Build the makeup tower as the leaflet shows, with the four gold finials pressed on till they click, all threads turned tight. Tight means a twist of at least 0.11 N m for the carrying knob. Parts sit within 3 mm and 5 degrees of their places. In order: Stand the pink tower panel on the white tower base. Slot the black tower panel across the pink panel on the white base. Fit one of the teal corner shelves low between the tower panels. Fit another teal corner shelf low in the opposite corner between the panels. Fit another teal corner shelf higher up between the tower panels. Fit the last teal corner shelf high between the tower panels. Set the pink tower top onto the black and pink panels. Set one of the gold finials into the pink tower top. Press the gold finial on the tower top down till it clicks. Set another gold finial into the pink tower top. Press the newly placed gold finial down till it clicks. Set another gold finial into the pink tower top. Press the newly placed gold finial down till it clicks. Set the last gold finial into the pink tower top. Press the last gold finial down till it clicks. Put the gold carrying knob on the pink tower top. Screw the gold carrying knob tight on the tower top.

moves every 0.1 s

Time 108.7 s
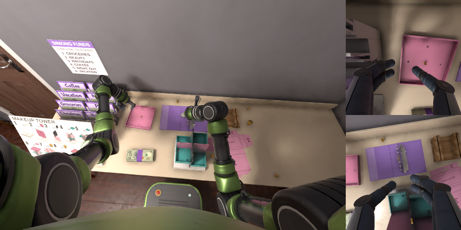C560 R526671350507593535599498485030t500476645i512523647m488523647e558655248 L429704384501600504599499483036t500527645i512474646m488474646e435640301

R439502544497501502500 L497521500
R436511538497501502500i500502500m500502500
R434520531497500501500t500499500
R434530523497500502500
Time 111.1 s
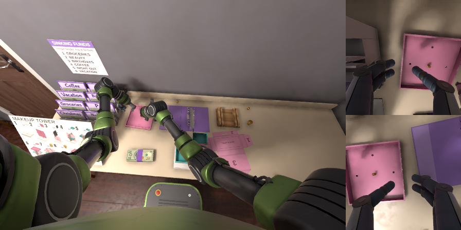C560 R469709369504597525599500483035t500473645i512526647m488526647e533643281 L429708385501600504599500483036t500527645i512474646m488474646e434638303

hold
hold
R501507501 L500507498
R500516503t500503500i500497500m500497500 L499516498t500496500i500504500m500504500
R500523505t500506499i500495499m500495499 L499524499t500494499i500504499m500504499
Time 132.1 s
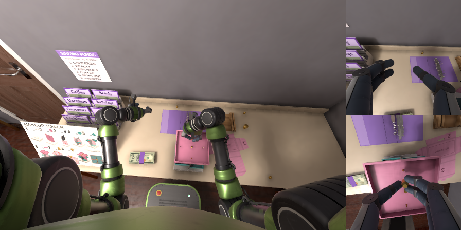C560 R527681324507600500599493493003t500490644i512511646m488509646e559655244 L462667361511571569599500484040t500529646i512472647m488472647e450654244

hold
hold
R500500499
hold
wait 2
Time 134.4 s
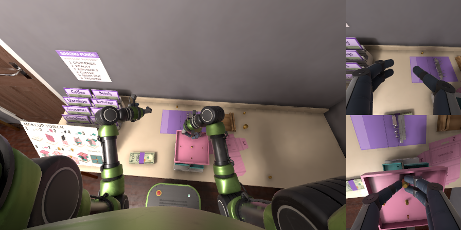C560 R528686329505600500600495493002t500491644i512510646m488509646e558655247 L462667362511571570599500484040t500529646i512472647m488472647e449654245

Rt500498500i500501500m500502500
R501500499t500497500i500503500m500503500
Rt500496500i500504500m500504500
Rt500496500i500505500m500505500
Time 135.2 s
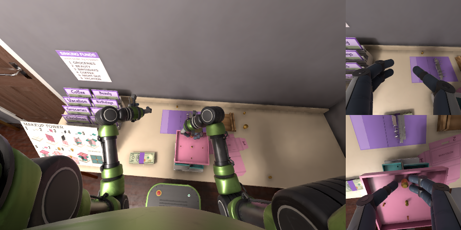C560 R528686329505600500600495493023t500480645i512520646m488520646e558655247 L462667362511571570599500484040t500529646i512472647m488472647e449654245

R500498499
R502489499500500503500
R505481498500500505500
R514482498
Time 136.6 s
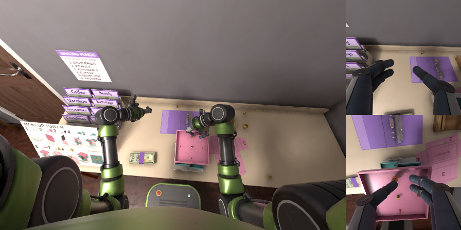C560 R534681329500600500600500493024t500479645i512520646m488520647e558655247 L462667362511571570599500484040t500529646i512472647m488472647e449654245

R501507500
R501508499
R502510499500500499500
R503512499t500498501
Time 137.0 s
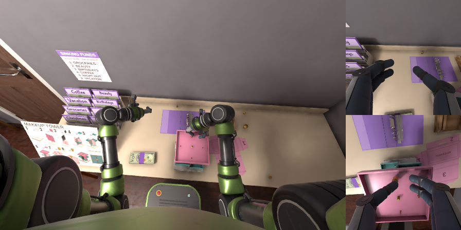C560 R534682329499600500600501493022t500481644i512520646m488520647e558655247 L462667362511571570599500484040t500529646i512472647m488472647e450655245

R503513499t500497502
R503514499t500495503
R503514499
Rt500493504
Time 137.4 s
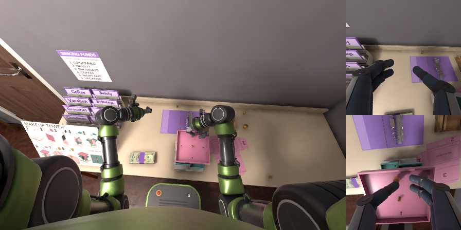C560 R534683330499600501600502493020t500483643i512520646m488520647e559655247 L462667362511571570599500484040t500529646i512472647m488472647e450655246

Rt500492505
Rt500491505
Rt500490505
Rt500489505
Rt500489505
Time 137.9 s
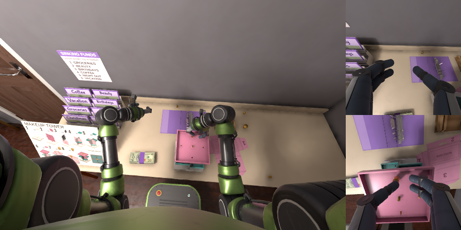C560 R534682330498600501600502493021t500482644i512520646m488520647e559655247 L462666362511571570599500484040t500529646i512472647m488472647e450655246

Rt500488505
hold
R503510499t500488505 L499499501500499500500
R504494500501499497500 L490493500500498500500
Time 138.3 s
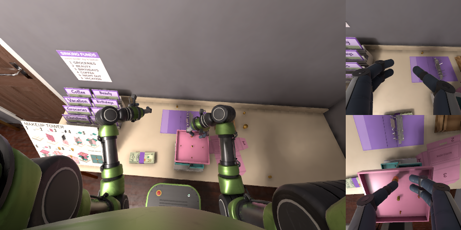C560 R534682330498600501600502493023t500480646i512520646m488520647e558655247 L462666362511571570599500484040t500529646i512472647m488472647e450655246

R508480503505497496500t500488504m500501500 L478487498500495500500
R521481509513491491500t500491502 L465478496500493500500
R534488514520486486500t500501498i500502500 L456473493500491500500
R545501516524481481500t500506497m500501500 L453471491500490500500
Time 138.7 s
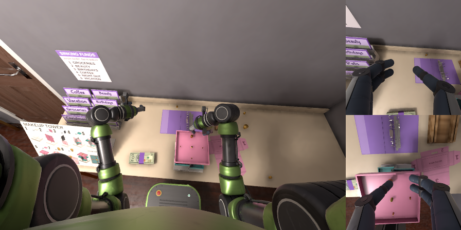C560 R540677331505599512600495501034t500469649i512521646m488521647e558655245 L452661360507571570600500490040t500529646i512472647m488472647e450655245

R550508517525479479500t500506497m500502500 L455472491500491500500
R553512518523476477500t500504498 L463477493500492500500
R555513518520475475500t500501499i500502501m500502500 L472483496500494501500
R557514514516473473500i500502500 L483490498500496501500
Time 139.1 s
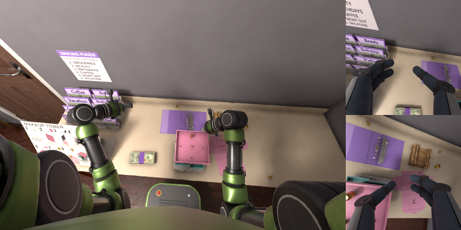C560 R557680339521589541592468521030t500476646i512522646m488523647e558655239 L439653359500571571600500500040t500529646i512472647m488472647e450655250

R559515508512473472500t500498500i500503501m500502500
R561516500508472471500i500502500
R563516494505472471500t500498500i500502500m500502500
R564515491502471472500
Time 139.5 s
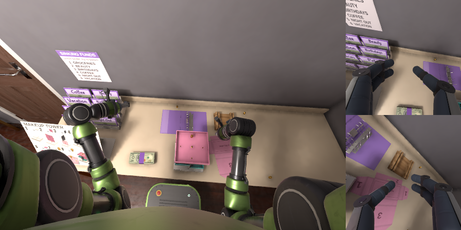C560 R577685341531574560567438542034t500474646i512525647m488525647e556654233 L436651358499571570600500501040t500529646i512472647m488472647e449655250

R564516490499471472500t500498500i500502500m500502500
R564515490495471473500
R563515491492471474500i500502500m500502500
R562514491488470475500
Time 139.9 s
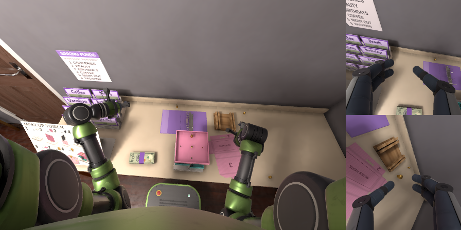C560 R598690338530567568528425560038t500472646i512527647m488526647e554654233 L436651358499571571600500501040t500529646i512472647m488472647e449655250

R561514491486470477500t500499500
R560513490483470479500
R558512488481471480500
R554511483479471482500
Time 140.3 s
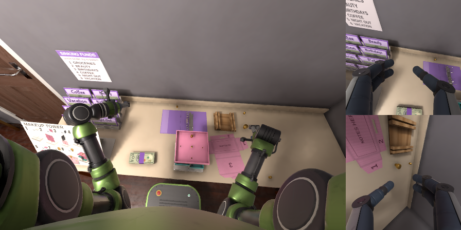C560 R618694335524572566486435575039t500471646i512528647m488527647e556655240 L436651358499571571600500501040t500529646i512472647m488472647e449655250

R551510478477471484500
R547509474475471487500
R545508472473472489500
R542508472472473492500
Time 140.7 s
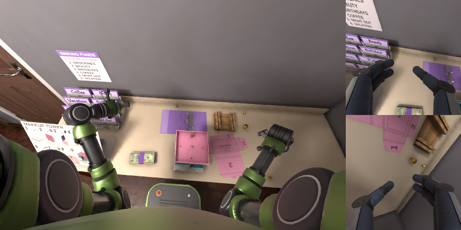C560 R634698327516584551452462579039t500471646i512528647m488527647e561655247 L436651358499571571600501501040t500529646i512472647m488472647e449655250

R540508473471473494500
R537507474471475496500
R534506477473477497500
R527505481478482498500
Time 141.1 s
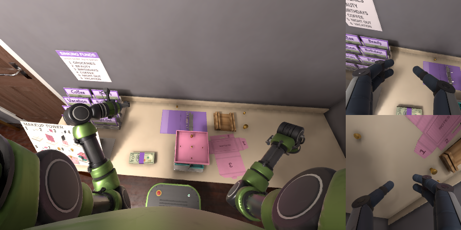C560 R646701318509596525428489569039t500471646i512528647m488527647e568654254 L436651358499571571600501501040t500529646i512472647m488472647e449655250

R520503485483486498500
R512502490
R505500495495496499500
R501500498
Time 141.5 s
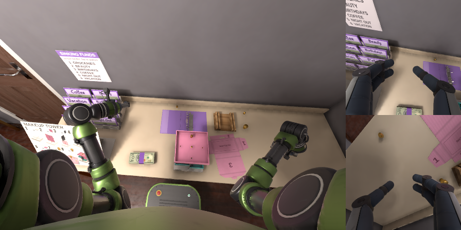C560 R651702314508599511420500560039t500471646i512528647m488527647e572653257 L436651358499571571600501501040t500529646i512472647m488472647e449655250

hold
hold
B500500501
B501503507
B503507519
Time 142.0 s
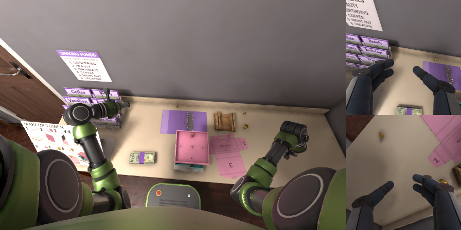C560 R651703314508599511420500560039t500471646i512528647m488527647e571653258 L436651358499571571600501501040t500529646i512472647m488472647e449655250

B504512532
B506516544
B507520555
B508524564
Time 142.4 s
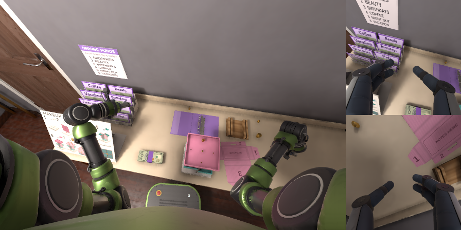C560 R651703315508599511420500560039t500471646i512528647m488527647e571653258 L436651359499571571600501501040t500529646i512472647m488472647e448655250

B508527571
B509528576
B509529579
B509529579
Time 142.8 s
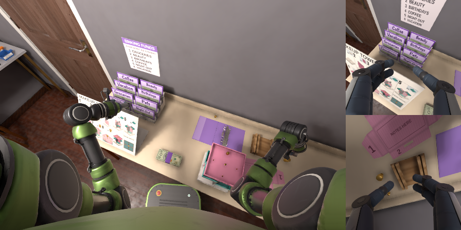C560 R651703314508599511420500560039t500471646i512528647m488527647e572653257 L436652358499571570600501501040t500529646i512472647m488472647e449655250

B509528577
B508527573
B508525567
B507521559
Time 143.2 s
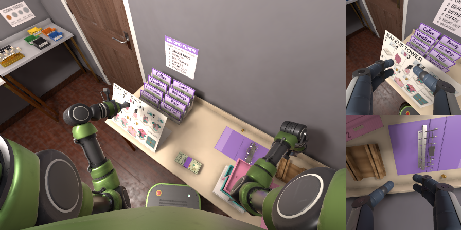C560 R652702314508599511420500560039t500471646i512528647m488527647e572653257 L437652358499571570600500501040t500529646i512472647m488472647e449655249

B506517549
B505513537
B503509524
B501504512
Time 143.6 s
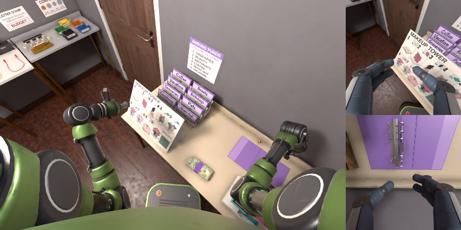C560 R652702314509599511420500560039t500471646i512528647m488527647e573653257 L437652358499571571600500501040t500529646i512472647m488472647e450655249

hold
hold
hold
hold
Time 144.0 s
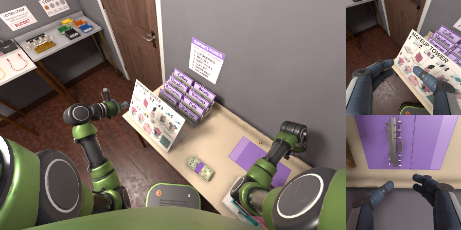C560 R651703314508599511420500560039t500471646i512528647m488527647e571653258 L436651358499571571600501501040t500529646i512472647m488472647e449655250

hold
hold
hold
hold
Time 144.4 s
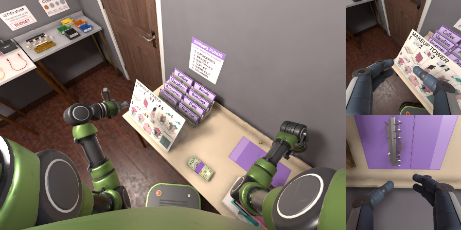C560 R652702314508599511420500560039t500471646i512528647m488527647e572653257 L436652358499571570600501501040t500529646i512472647m488472647e449655250

hold
R498506510
R496514522500499500500
R494523537500498500500
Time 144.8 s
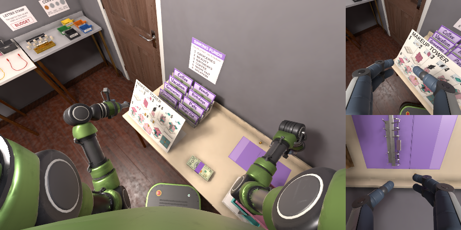C560 R651704317508599511420500560039t500471646i512528647m488527647e572652259 L436651358499571571600501501040t500529646i512472647m488472647e449655250

R493530546
R493536550500498500500
R493540547501498500500
R494541533
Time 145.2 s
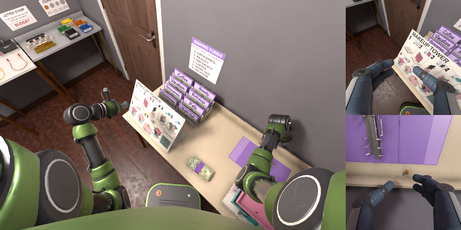C560 R649716333508599511418500558039t500471646i512528647m488527647e578649269 L436652358499571570600501501040t500529646i512472647m488472647e449655250

R496538517
R498526505
R499513500
hold
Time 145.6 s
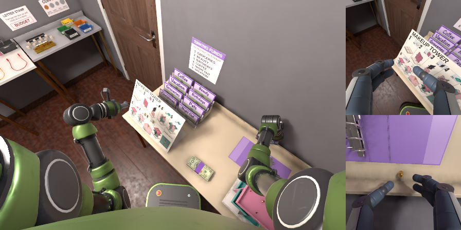C560 R648726337508599511418500557039t500471646i512528647m488527647e580647274 L436651358499571571600501501040t500529646i512472647m488472647e449655250

hold
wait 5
R499499499
hold
hold
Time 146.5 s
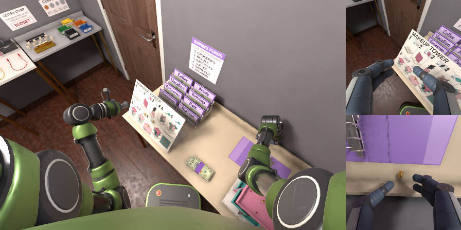C560 R648726337508599512418500557039t500471646i512528647m488527647e580647274 L436651358499571571600501501040t500529646i512472647m488472647e449655250

R502506497
R505514495t500501500i500499500m500499500
R506522495499500500500t500505499i500497499m500496499
R505525497t500504500i500496500
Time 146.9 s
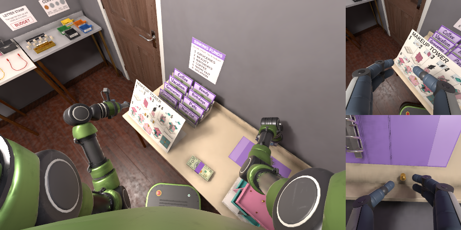C560 R650731336508599511418500557035t500473646i512526646m488525647e581647275 L436651358499571571600501501040t500529646i512472647m488472647e449655250

R503523499t500503499i500498499
R502518500t500506498i500495499m500495499
R500511500t500502500i500499500m500499500
R500505500t500505499i500497500m500497499
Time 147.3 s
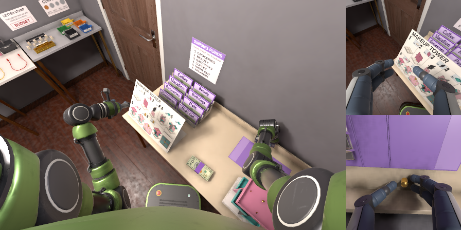C560 R650737336508599511418500557028t500478645i512523646m488522646e584644278 L436652358499571571600501501040t500529646i512472647m488472647e449655250

Rt500498501i500502501m500501501
Rt500502501i500497501m500497501
Rt500503501i500496501m500497501
Rm500495500
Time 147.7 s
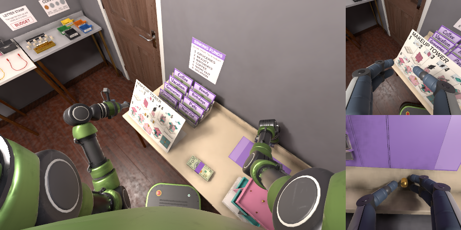C560 R651737337508599511418500557023t500480646i512522647m488520647e585644279 L436652358499571571600501501040t500529646i512472647m488472647e449655250

Rt500505500i500495500m500494500
Rt500505500i500494500m500495500
Rt500505500m500495500
Rt500505500i500495500m500494500
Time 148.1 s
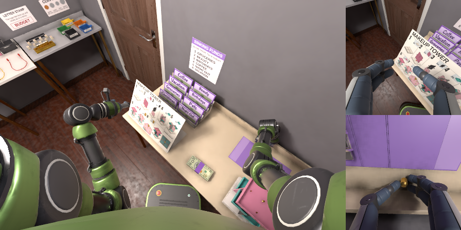C560 R651737337508599511418500557013t500486646i512517647m488514647e585644279 L436652358499571571600501501040t500529646i512472647m488472647e449655250

Rt500505500i500495500m500494500
Rt500505500i500495500m500494500
Rt500505500i500495500m500494500
Rt500501499i500499499m500498499
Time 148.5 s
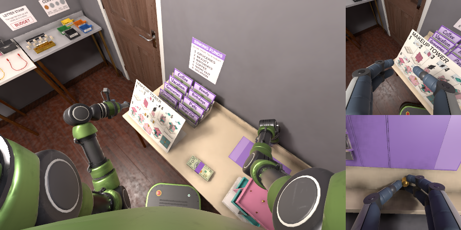C560 R651737337508599511418500557005t500489646i512514647m488509648e585644279 L436652358499571571600501501040t500529646i512472647m488472647e449655250

Rt500505498i500496499m500496498
Rt500509495i500493497m500494496
Rt500511495i500491497m500492496
hold
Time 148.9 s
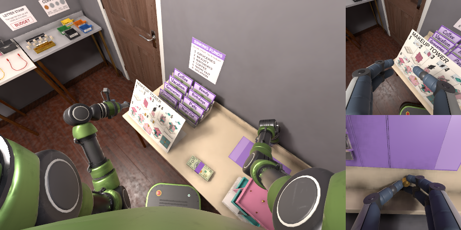C560 R651737337508599511418500557001t500492644i512514646m488506645e585644279 L436652358499571571600501501040t500529646i512472647m488472647e449655250

Ri500490496m500495498
Ri500490497
Ri500489496m500499500
Ri500490497
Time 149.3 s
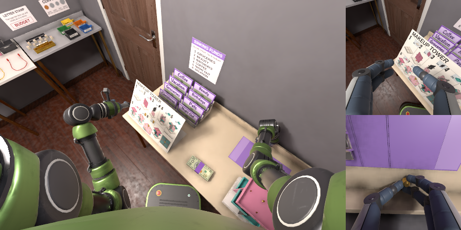C560 R651737337508599511418500557000t500492644i512515646m488503644e585644279 L436652358499571571600501501040t500529646i512472647m488472647e449655250

hold
hold
R498486499501500500500
R495472500503502500500
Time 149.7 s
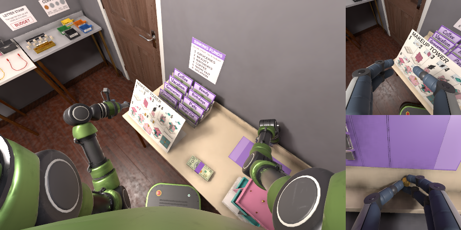C560 R650735337508599511418500557000t500493644i512515647m488504645e584644278 L436652358499571570600501501040t500529646i512472647m488472647e449655250

R484459503512507499500t500506497i500489495m500502501
R472455505521512498500t500504498m500503501
R460457507529517498500t500505498i500488495m500502501
R455458509532520498500t500507497m500501501
